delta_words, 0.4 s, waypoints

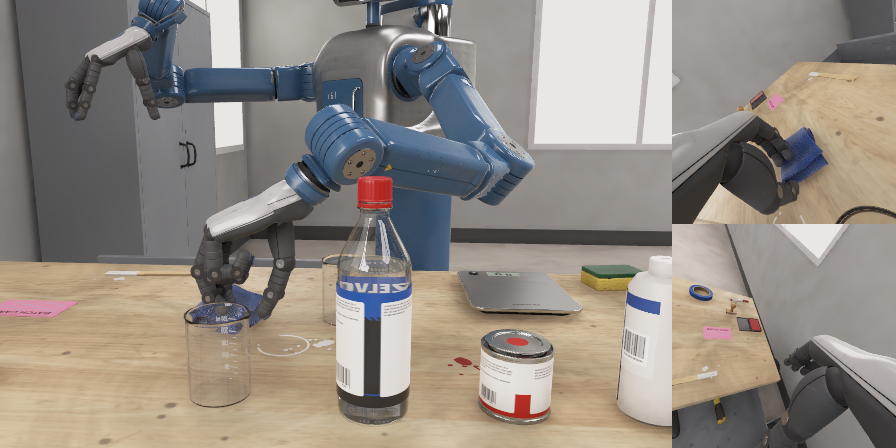R -489 -26 1256, 0 100 0, -77 0 -64, 136, tips 21 -15 175, 30 148 177, 6 149 178, -18 150 173, -40 147 146. L -134 257 768, -11 99 2, 97 11 -19, 36, tips 21 -37 176, 34 -95 178, 8 -95 178, -15 -57 94, -30 -56 84. Camera 1199, 0 18 98, 100 0 0

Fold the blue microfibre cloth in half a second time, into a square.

R right 0 L down 6 tipaway 0 open 1t500500500i500500500m500500500r500500500l501500500
